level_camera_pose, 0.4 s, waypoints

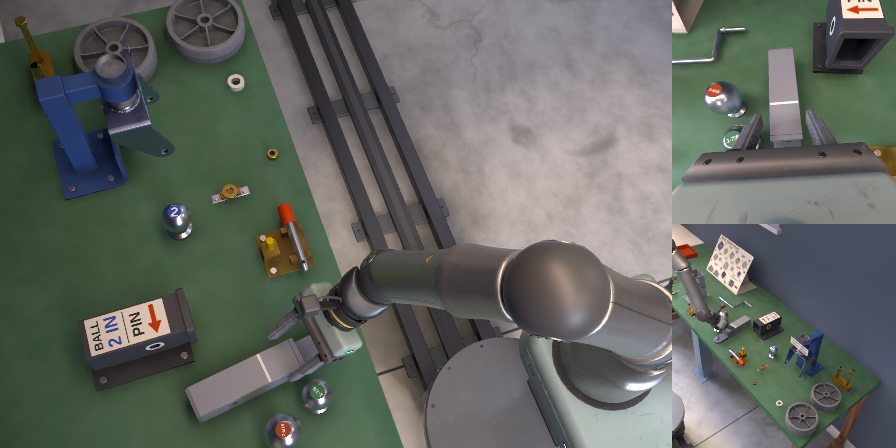R -7 1165 308, -62 72 -32, -46 0 89, 62. Base. Camera 1239, 5 91 41, 100 -6 0
R498791327438572468454500589062 B500500500

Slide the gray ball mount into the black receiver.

R494803325438572468454500589062
